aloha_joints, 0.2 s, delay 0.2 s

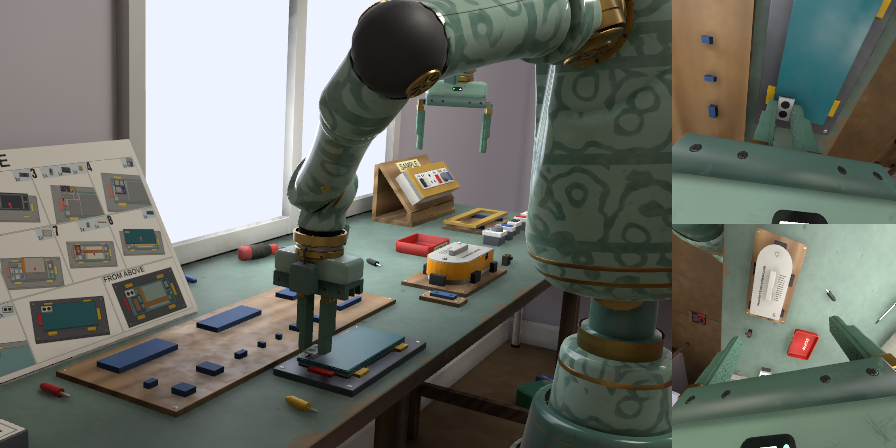R joints 118 48 -118 126 -110 86 -70, 384 -198 257, 0 1 -100, 88 48 0, 110. L joints 68 77 -105 115 -136 65 -60, 316 386 41, 0 0 -100, -100 1 0, 19. Torso joints 347. Camera -214 1259 415, 49 -85 -20, -86 -51 5
[1.186, 1.344, -1.831, 2.016, -2.373, 1.140, -1.052, 0.17, 2.062, 0.836, -2.054, 2.197, -1.913, 1.499, -1.223, 1.00, 0.347]

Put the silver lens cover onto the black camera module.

[1.178, 1.336, -1.831, 2.004, -2.373, 1.130, -1.040, 0.15, 2.062, 0.836, -2.054, 2.197, -1.913, 1.499, -1.223, 1.00, 0.347]
